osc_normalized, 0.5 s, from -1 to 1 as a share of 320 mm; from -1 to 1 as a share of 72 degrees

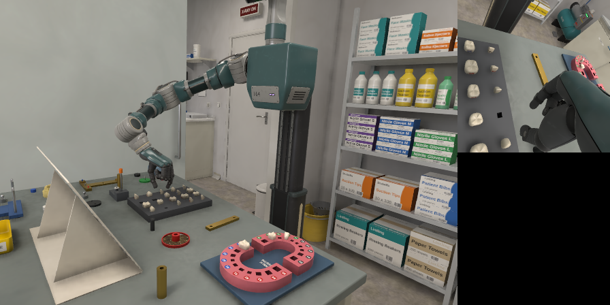R 429 -147 123, 1 2 -100, -78 62 1, 16, tips 15 26 124, 16 69 126, 6 44 75, -10 40 66, -22 39 59. Base. Camera 868 760 459, -62 -76 -21, -78 62 4

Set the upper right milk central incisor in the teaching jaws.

[0.089, -0.390, -0.089, -0.002, -0.004, 0.416, 0.68, 0.000, 0.000, 0.000, 0.000, 0.000, 0.000, 0.000, 0.000, 0.000, 0.000, 0.000, 0.000, 0.000, 0.000, 0.000, 0.000, 0.000, 0.000]
